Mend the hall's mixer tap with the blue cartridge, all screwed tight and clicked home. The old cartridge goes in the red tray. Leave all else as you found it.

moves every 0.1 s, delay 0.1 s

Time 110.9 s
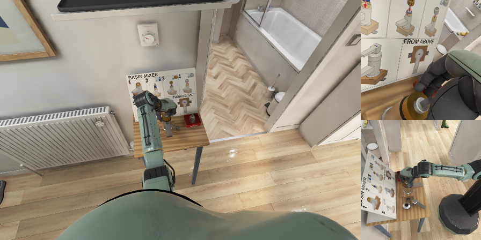C553 R480693401500600500558500581054t519519649i531592650m508592650r487549578e484653292

R500501501500467501500r500500501
R500501500500467501500
R500500500500468501500
R500500500500468501500
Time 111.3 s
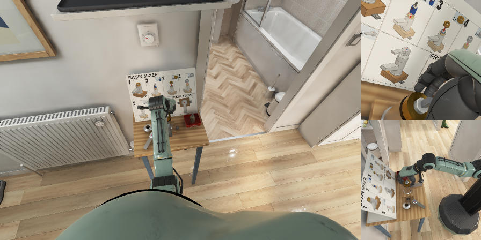C553 R480694400501600500512500599054t519519649i531592650m508592650r487549579e490656287

R501500501500468501500t500502500i500498500
R501500501500470501500t500505500i500494500m500496501
R500500500500474501500t500508500i500491500m500492501
R500500500500484501500t500510500i500494500m500490500
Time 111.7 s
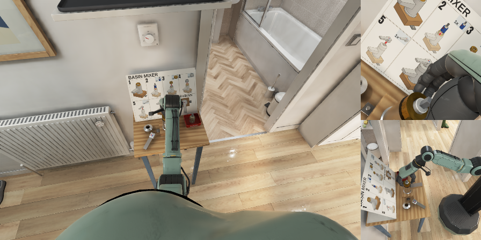C553 R480693401501600500471500596048t519522649i531588650m508590650r487549579e494656289

Rt500499500i500498500m500494500
R500500500500499501500t501510498i499493498m500495498r500500499
Rt502525494i499486497m499489496r500500497
Rt503538488i498481495m499483493r500500496
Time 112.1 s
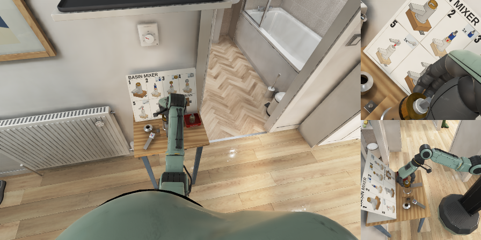C554 R480694401500600501462499592041t520525649i531585650m508585650r487549578e496655290

Ri498481495
Rt503538488i497480494m500482493r500500497
Rt503537488r500500497
R500500500r500500497
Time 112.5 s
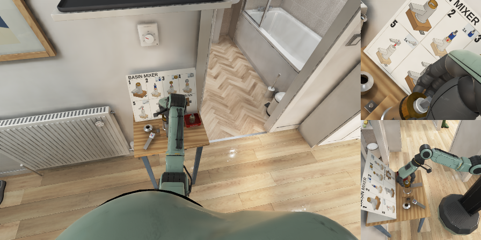C553 R480694401500600501462499592040t520526649i531585650m508585650r487549574e496655290

Rr500501497
hold
Rr500501497
hold
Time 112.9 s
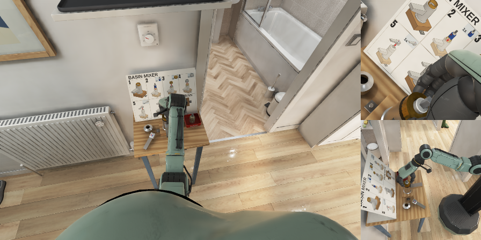C553 R480694401500600501462499592040t520526649i531585650m508585650r487550571e496655290

R500500500500502500500r500501497
R500500500500507500500
R500500500500512500500
R500500500500515500500
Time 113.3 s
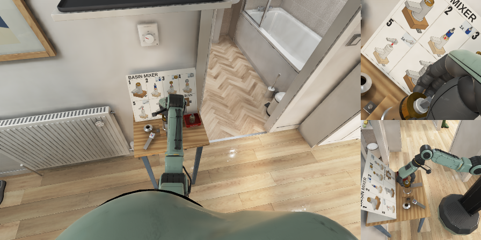C553 R480694401500600500469500595040t519526649i531584650m508585650r487551568e496655290

R500500500500516500500
R500500500500517500500
R500500500500517500500
R500500500500517499500
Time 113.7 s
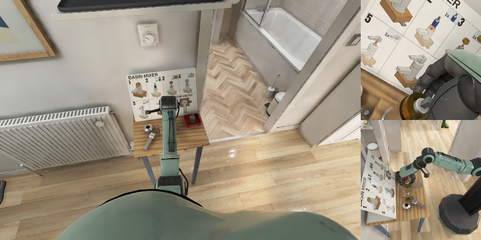C553 R480694401499600500496500600040t518526649i531584650m508585650r487551567e493656287

R500500500500515499500
R501500500500511500500
R501500500500507500500
R501500500500506500500t508537488r500501500
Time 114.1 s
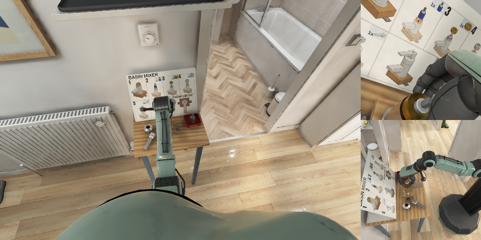C553 R480694401499600500513500599040t516526648i531584650m509585650r487551567e491656287

R501500500500506500500
R501500500500506500500
R501500500500508499500
R501500500500513499500t510538488i497481495
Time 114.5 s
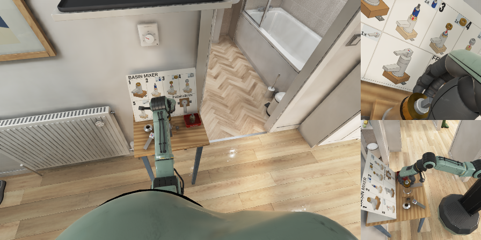C553 R480694401500600501523499597040t516526648i531584650m509585650r487552567e489656287

R501500500500516500500
R501500499500517500500
R501500499500516500500
R501500499499512500500t512538488m498480493
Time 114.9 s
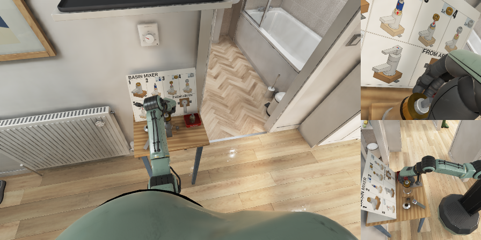C554 R480694401500600501542499591040t514526648i532583650m509586650r487552567e487655288

R502500499499509500500
R502500499500508500500t515538488
R500499499500497500500
Rt516538488
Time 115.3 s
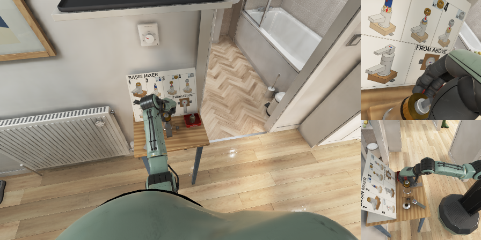C554 R480694401500600501548499588040t514526648i532583650m508586650r487552567e486655289

hold
R500500500500502500500
hold
Rt508520496i498490498m499490497
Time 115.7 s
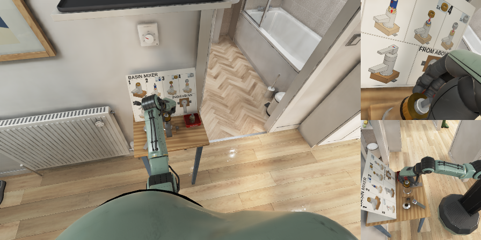C553 R480694401500600501546500589040t516526648i532583650m508586650r487552567e486655289

Rt501500500i500500501m500499500
Rt500499500i500501500m500501500
hold
Rt501500500i500501499m500501500
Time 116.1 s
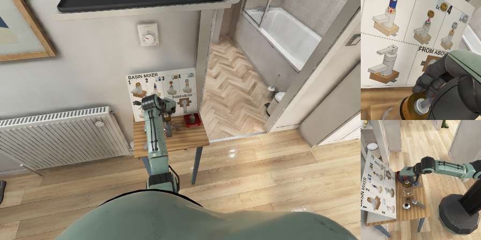C553 R480694401500600501547500588044t515523649i532585650m508587650r487552567e486655289

Rt501500500
Rt502496500i500505500m500504500r500500501
Rt503494500i499507500m500507499r500498505
Rt504496500m500505499r500497508
Rt502500500i499502500m500501500r500497508
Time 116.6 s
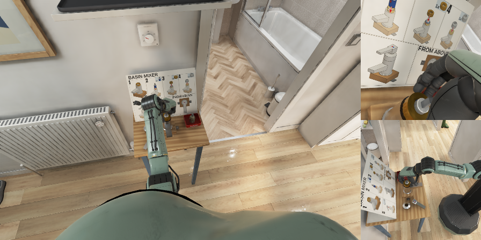C553 R480694401500600501547500588054t517519649i532591650m508593650r487550571e486655289

R500492500t501502500m500498500r500499506
R500479500i500499500r500500504
R499468500t501496500i500504500m500503500
R498463500t501493500i500506500m500507500
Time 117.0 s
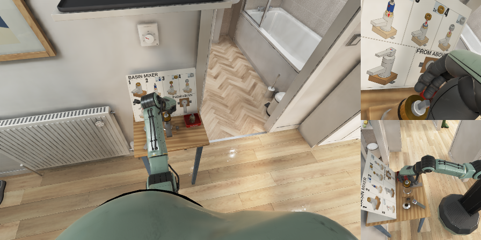C553 R480688401500600501547499588053t519520649i531592650m508592650r487548579e486654291

R491470499i500506500m500506500r500500501
R479485499t500497500
R467503499499499500500
R458519499499498500500
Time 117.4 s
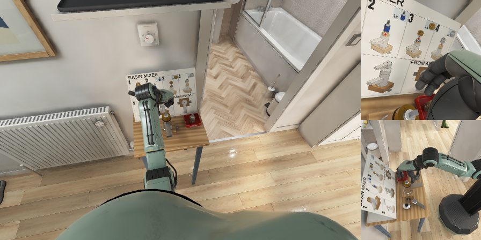C553 R473678401499600501547499588066t520514649i531599650m508599650r487548580e481652294

R456532499500498500500
R459541499500498500500
R467547499500498500500
R476551499
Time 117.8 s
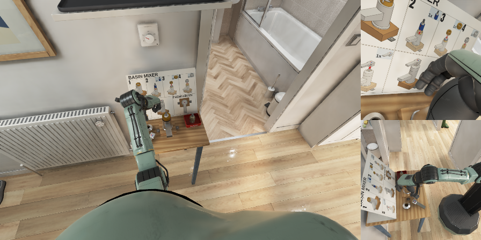C553 R455693400500600500544500590066t520513649i531599650m508599650r487548580e475651292

R485547499500499501500
R494536499
R499522500
R501509500501500500500
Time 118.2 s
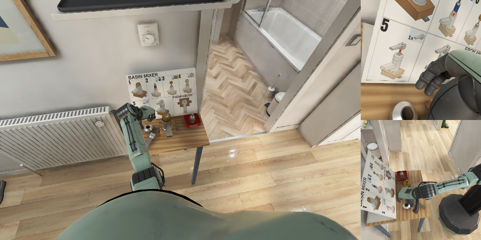C554 R449711399500600499543501590066t520513649i531599650m508599650r487548580e474651291

R501501500
hold
hold
R500505500
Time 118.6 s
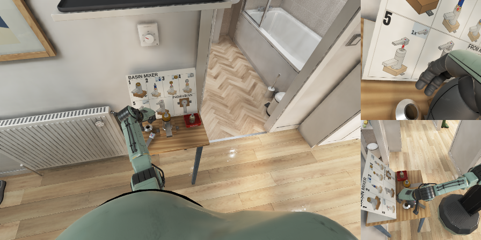C553 R450712400500600500543500590066t520513649i531599650m508599650r487548580e474651291

R501510499
R501514499
R500516499
R500516500
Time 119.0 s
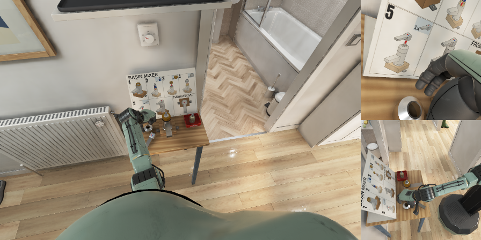C553 R450717399500600500543500590066t520513649i531599650m508599650r487548580e474651291

R500513500t500503500i500498500m500498500
R500509500501500500500t500506500i500495500m500495500
R500506500t500509500i500492500m500492500
Rt500511500i500490500m500490500
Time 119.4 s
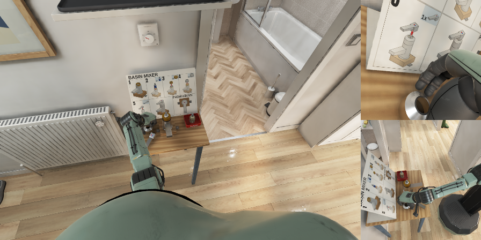C554 R450722399500600500543500590059t520517649i531595650m508595650r487548580e474651292

R500501500t500505500i500494500m500494500
Rt500508499i499497499m500496499r500500499
Rt501522495i499491498m500491497r500500496
Rt503535490i498485496m499485494
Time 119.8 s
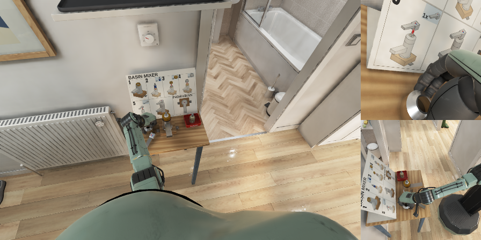C553 R450723399500600500543500590048t520523649i531589650m508590650r487549578e474651292

Ri498484497m499484495r500500496
R500497500t503535490i498481496m500481494r500500497
R500483500500499500500r500500497
R501468500500497500500r500501497
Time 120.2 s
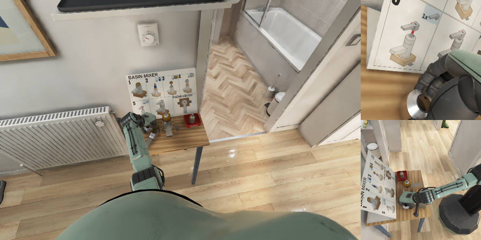C554 R450720399500600500543500590046t520524648i531589650m508590649r487549574e474651291

R505458500500491500500
R508453500500485500500r500501497
R513451500499481500500
R519451501499477500500r500501497
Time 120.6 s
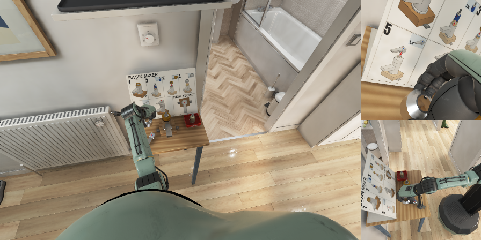C553 R453700399500600501524499597046t520524649i531589650m508590649r487550570e479654288

R524452501499475500500
R531454502500475500500
R538457503500475500500m499482495r500501499
R541467502499477500500
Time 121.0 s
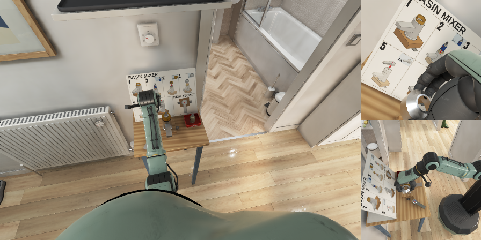C553 R466680400500600501486499599046t520524649i531589650m508589649r487551568e488654291

R542479502499481501500
R533496502499487501500
R519511502499494500500
R507514500
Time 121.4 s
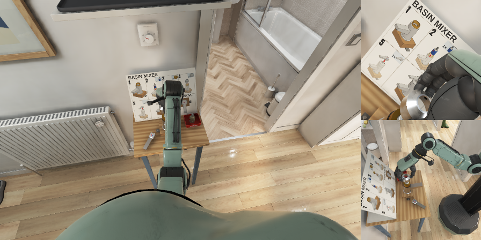C554 R480677401500600500466500594046t520524649i531589650m508589649r487551567e495652294

R501506500500500500500
hold
hold
hold
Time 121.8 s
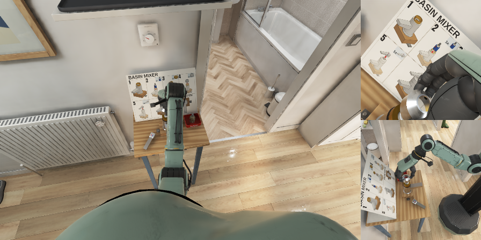C553 R480678401500600500466500594046t520524649i531589650m508589649r487551567e496652294

hold
R500504499
R500508498500500499500
R500513498
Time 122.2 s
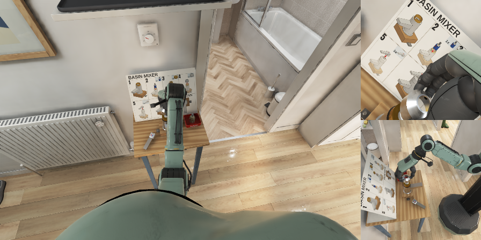C553 R480680401500600500466500594046t520524649i531589650m508589649r487551567e496653293

R500516499
R500517500
R500516500
R500514500
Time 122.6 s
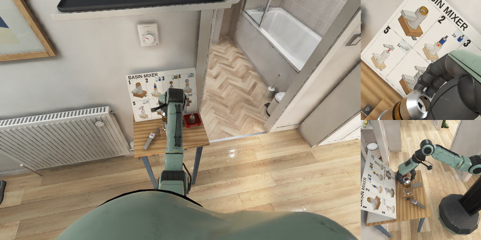C553 R480688400500600500466500594046t520524649i531589650m508589649r487551567e496654291

R500512500500500500500
R500512499
R500512500t502536489
R500512500
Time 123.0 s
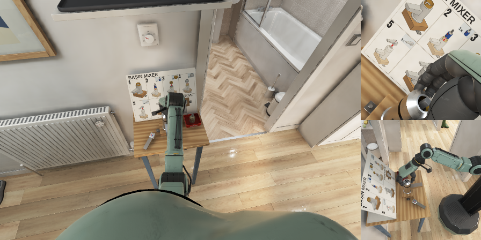C553 R480693400500600500466500594046t520524649i531589650m508589650r487551567e496655290

R500512500
R500513499
R500516500
R500517500
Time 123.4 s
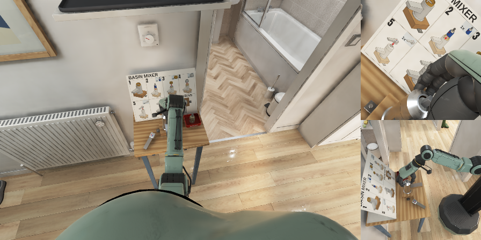C553 R480695402500600501466499594046t520524648i531588649m508589649r487551567e495655291

R501514500t502528493i498487497m500487496
R501508500t501510499i499496500m500496500
R501501500t500500501i500501500m500500501
R501500500t500499500m500501500
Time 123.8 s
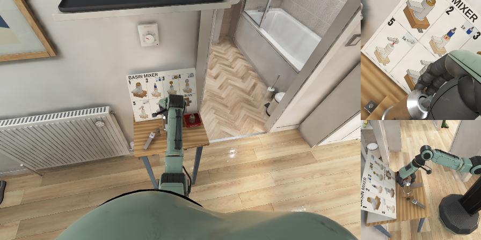C553 R480694401500600500466500594048t520523649i531589650m508590650r487551567e496655290

Ri500501500
Rt500500499i500501500m500501499
R500500499t500498500i500503500m500503500
Rt500493500i500507500m500507500r500499503
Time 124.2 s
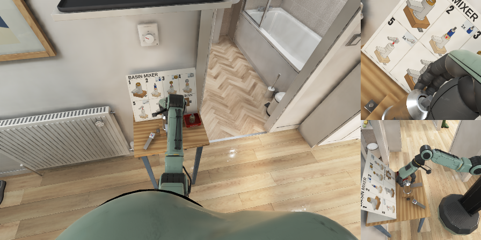C553 R480694400500600500466500594052t520521648i531592650m508592649r487551567e496655290

R500491500t500491500i499510500m500510500r500497507
R500476500t499500500i499501500m500502500r500498509
R496469497500497499500t500507500i500495500m500496500r500499509
R489473492501493497500t500507500i500492500m500491500
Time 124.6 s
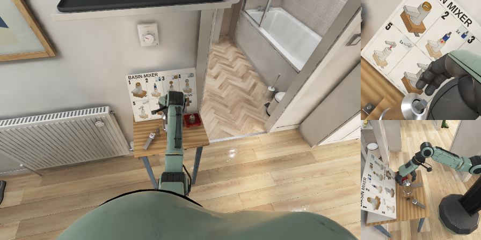C553 R480686400501600500464500593059t519518649i531596650m508597649r487549577e495654291

R478487485502486495500t500505500m500496500
R467503477503478492500t500503500i500495500m500496500
R463519474506473490500i500499500m500499500
R465532474508470491500t501514498i499493499m500493499r500500497
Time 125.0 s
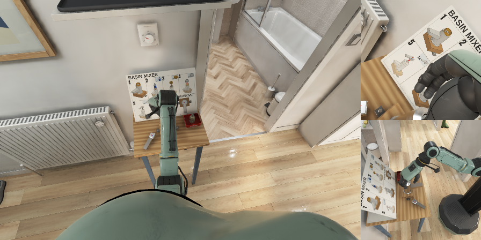C554 R468686391511599509438500578048t520523649i531590650m508591649r487549580e492657285

R472541478509469492500t500501500i500499500m500498500r500499500
R480548483509470493500t500507499i500495500m500496500r500500499
R489547490507477495500t499493501i501502501m500501501r500500502
R496538496505487498500r500500501
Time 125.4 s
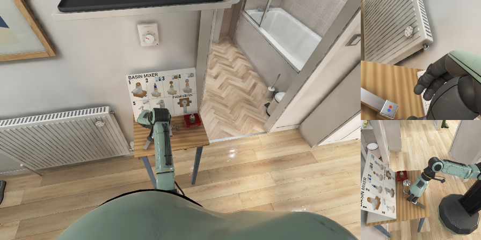C553 R458705384515595527411501545038t520529648i531586650m508587649r487549579e491662275

R499523499502495500500
R500509499i500501500
hold
hold
